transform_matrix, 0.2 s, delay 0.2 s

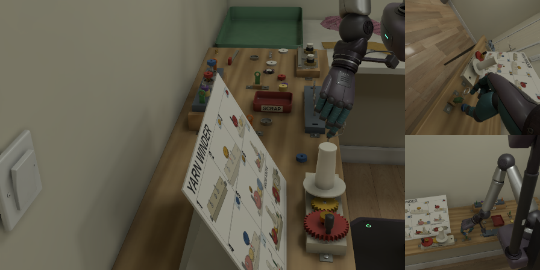R 302 339 90, 30 0 -95, 0 100 0, 16, tips 15 25 124, 16 69 125, 6 44 74, -10 40 66, -21 39 59. Base. Camera 407 1445 673, 15 -86 -48, -99 -15 -3
matrix: -0.953 0.003 0.304 0.302 0.003 1.000 0.001 0.339 -0.304 0.001 -0.953 0.090; gripper: 0.016; thumb: 0.015 0.025 0.124; index: 0.016 0.069 0.125; middle: 0.006 0.044 0.074; ring: -0.010 0.040 0.066; little: -0.021 0.039 0.059
base: 0.000 0.000 0.000

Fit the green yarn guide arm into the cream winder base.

matrix: -0.953 0.004 0.303 0.301 0.004 1.000 -0.001 0.338 -0.303 0.001 -0.953 0.082; gripper: 0.018; thumb: 0.015 0.023 0.124; index: 0.016 0.070 0.125; middle: 0.006 0.043 0.074
